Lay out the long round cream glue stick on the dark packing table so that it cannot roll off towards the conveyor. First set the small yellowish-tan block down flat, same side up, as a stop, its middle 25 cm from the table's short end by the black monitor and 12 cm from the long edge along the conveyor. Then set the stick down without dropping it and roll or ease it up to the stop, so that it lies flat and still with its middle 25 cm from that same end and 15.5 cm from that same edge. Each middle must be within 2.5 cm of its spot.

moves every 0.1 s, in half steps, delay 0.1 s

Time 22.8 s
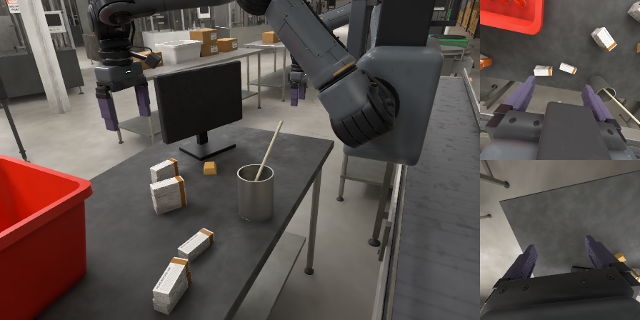C527 R560600585500600500454500411094e631505583 L433561427500600500546500589094e511492433

hold
R500494500 L500494500
R500482500e500482500 L500482500e500482500
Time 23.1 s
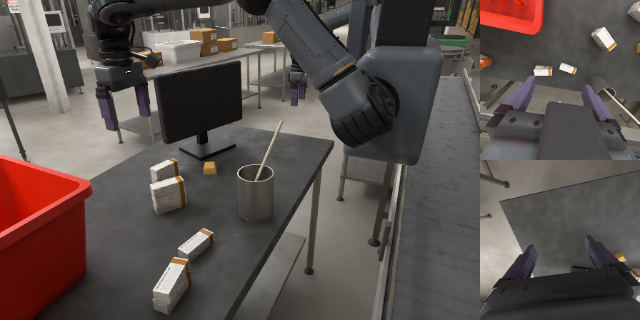C527 R560600585500600500454500411094e631505583 L433561427500600500546500589094e511492433

R500466500e500464500 L500464500e500464500
R498454501e500456500 L498452501e501456497
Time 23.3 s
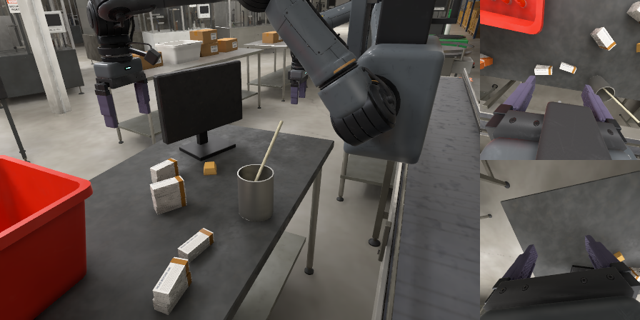C527 R560597585500600500454500411094e631503583 L433558427500600500546500589094e511491433

R500452500e501456497 L500452500e500458496
R502454499e501458497 L500456500e501458497
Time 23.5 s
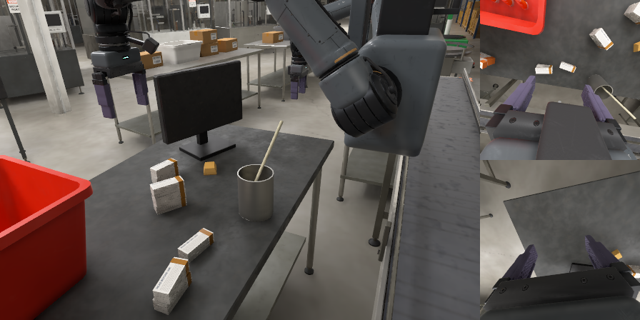C527 R560591585500600500454500411094e631498583 L433553427500600500546500589094e511486433

R500458500e500460500 L500460500e500460500
R500468500e497464503 L500468500e500462504
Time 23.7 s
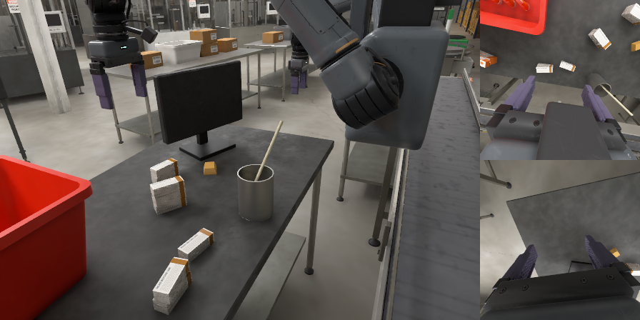C527 R560586585500600500454500411094e631494582 L433548427500600500546500589094e511481432

R500484500e495474504 L500482500e499474509
hold
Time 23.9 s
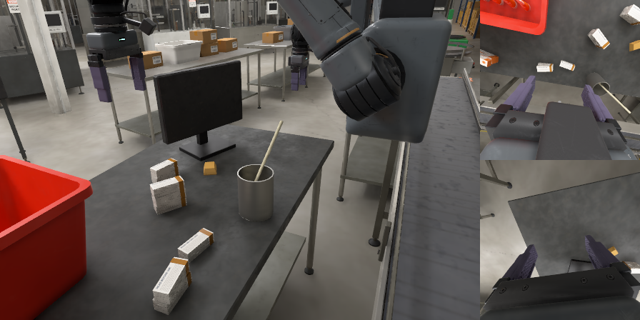C527 R560583585500600500454500411094e631489583 L433545427500600500546500589094e511477432

hold
hold
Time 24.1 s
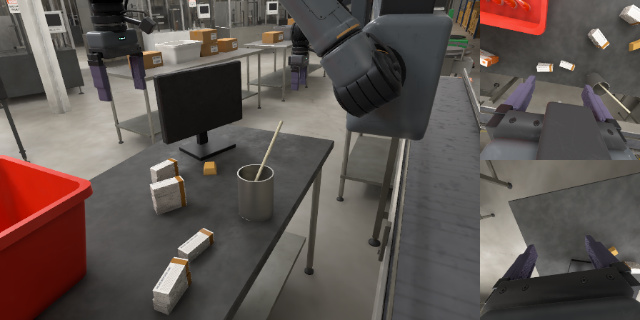C527 R560584585500600500454500411094e631488583 L433545427500600500546500589094e511475433

hold
hold
B500500503
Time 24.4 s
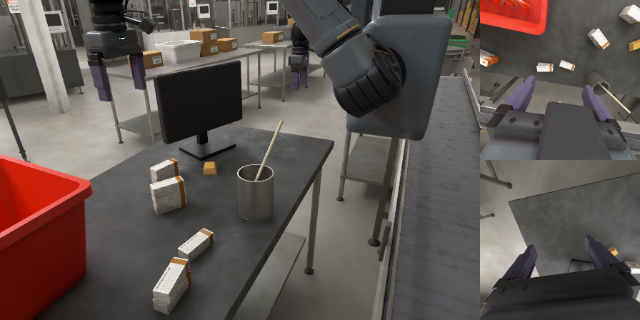C527 R560583585500600500454500411094e631488583 L433545427500600500546500589094e511475433

B500500511
B500500520
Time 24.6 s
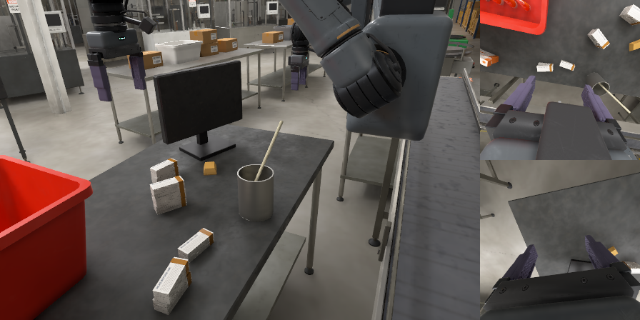C527 R560583585500600500454500411094e630488583 L433545427500600500546500589094e511475433

B500500530
B500500539
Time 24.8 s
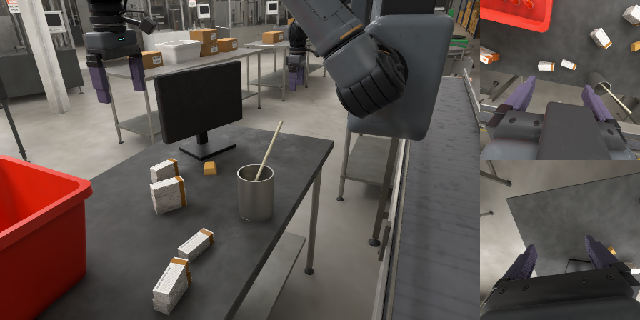C527 R556583584500600500457500410094e627488584 L434545422500600500543500590094e512475431

B500500547
B500500554
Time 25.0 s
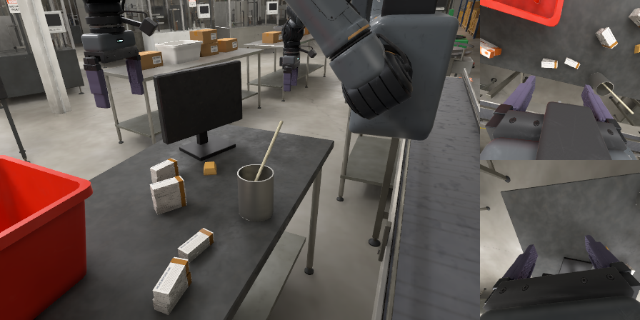C527 R549583581500600500462500407094e619488585 L437545413500600500538500593094e513475426

B500500561
B500500567
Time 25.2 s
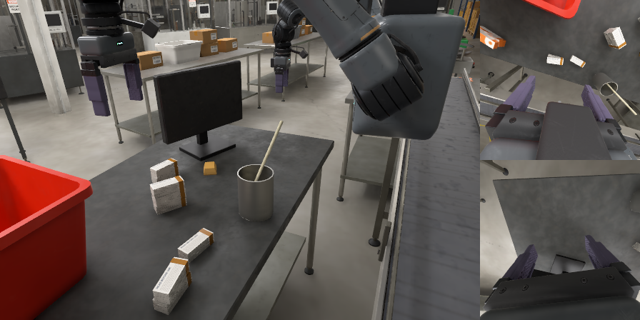C527 R538583576500600500470500405094e608488587 L441545399500600500530500595094e516475419

B500500572
B500500575
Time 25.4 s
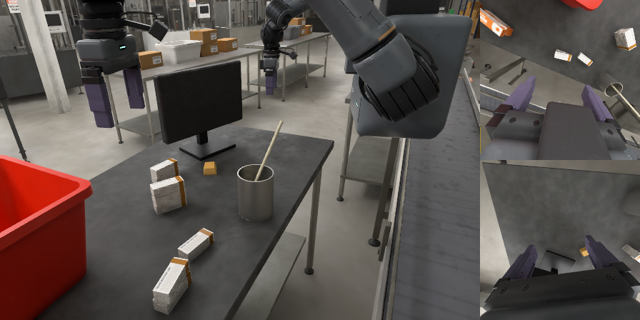C527 R526583570500600500480500402094e595488587 L448545384500600500520500598094e520475410

B500500578
B500500580
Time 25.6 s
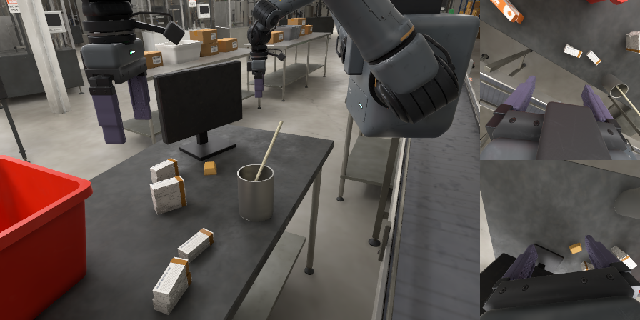C527 R514583561500600500491500400094e580488586 L457545367500600500509500600094e526475402

B500500580
B500500578
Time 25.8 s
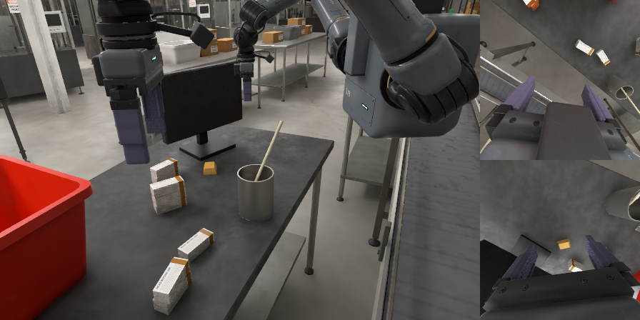C527 R502583549500600500504500400094e564488583 L469545350500600500496500600094e534475393

B500500576
B500500573
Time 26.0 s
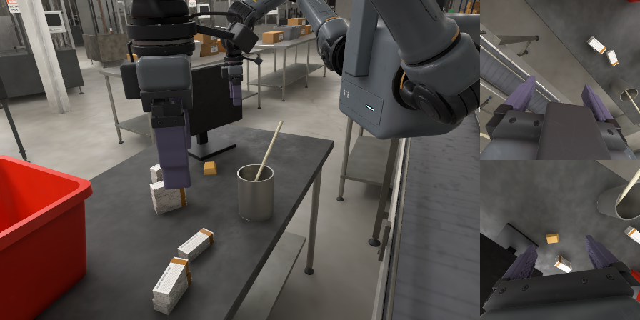C527 R491583537500600500516500401094e549488577 L483545335500600500484500599094e542475386

B500500568
B500500563
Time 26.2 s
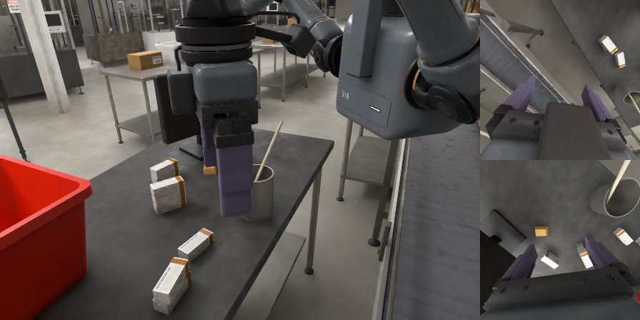C527 R483583524500600500527500404094e535488571 L498545323500600500473500596094e550475380

B500500556
B500500549
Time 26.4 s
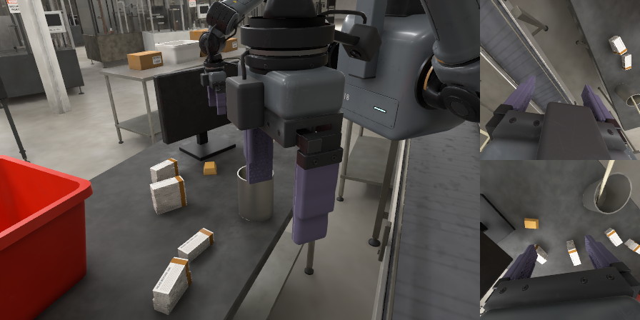C527 R477583512500600500536500407094e524488564 L511545313500600500464500593094e558475376

B500500541
B500500532
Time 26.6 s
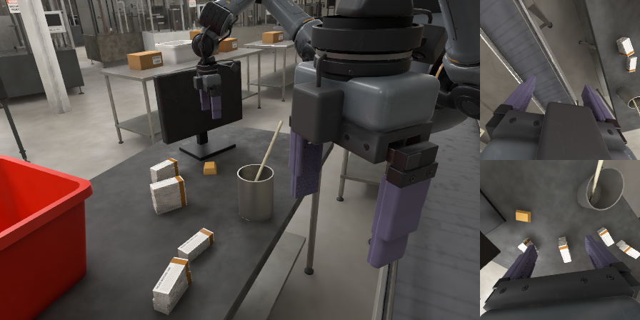C527 R473583503500600500543500410094e516488558 L523545307500600500456500590094e565475373

B500500523
B500500513
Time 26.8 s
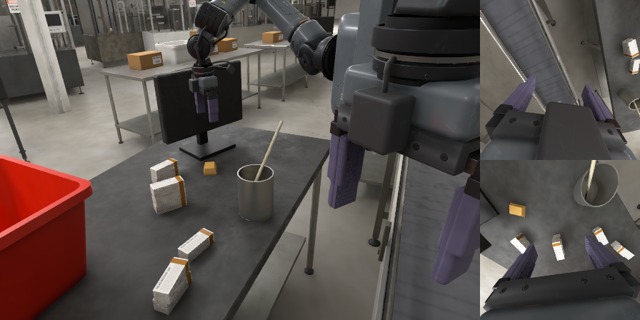C527 R470583496500600500548500412094e511488554 L531545303500600500452500588094e569475371

hold
hold
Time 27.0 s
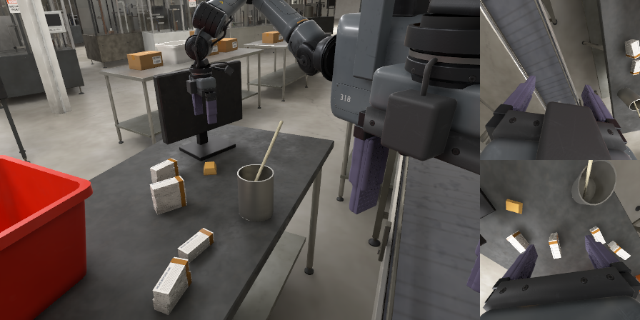C527 R469583493500600500550500413094e509488552 L534545302500600500450500586094e571475370

hold
hold
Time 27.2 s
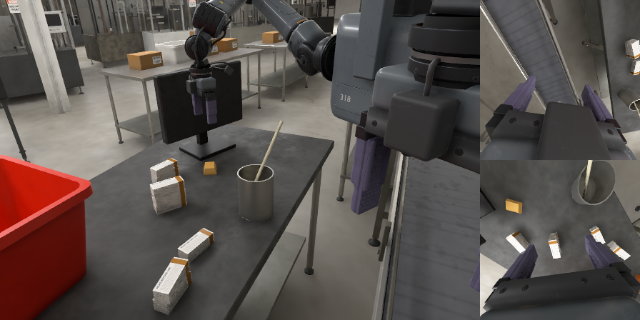C527 R469583493500600500550500413094e509488552 L534545302500600500450500586094e571475370

R499508507500496500486
R499518518500490500500
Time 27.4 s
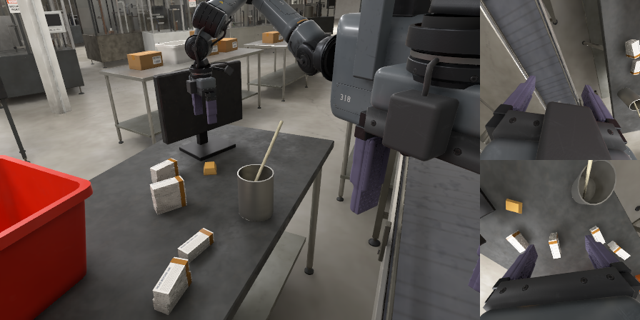C527 R470583493500600500550500413094e509488552 L534545302500600500450500587094e571475370

R498532531500482500500
R495546545500476500500
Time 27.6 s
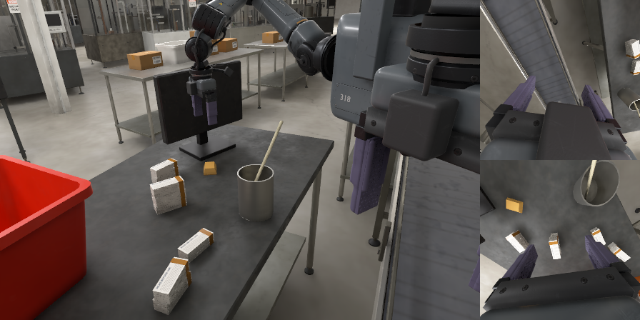C527 R469585495500600500553500415094e509489553 L534545302500600500450500587094e571475370

R493558560500470500500
R493566566500464500500
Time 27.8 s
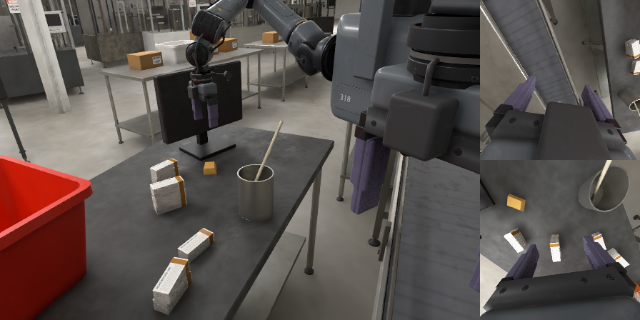C527 R469590500500600500561500421080e509493557 L534545302500600500450500587094e571475370

R493570570501462502500
R493570570501464502500
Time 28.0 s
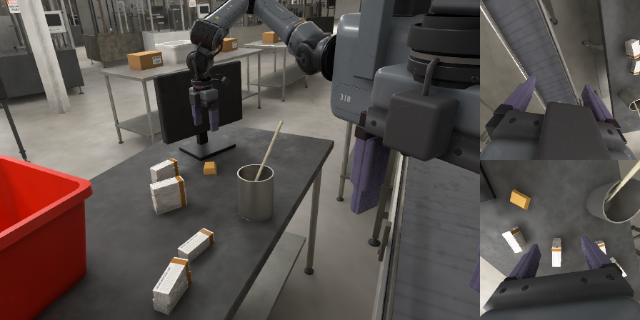C527 R468598507501600499571499430080e510498561 L534545302500600500450500587094e571475370

R493570570500464500500e509526522
R492570569500462500500
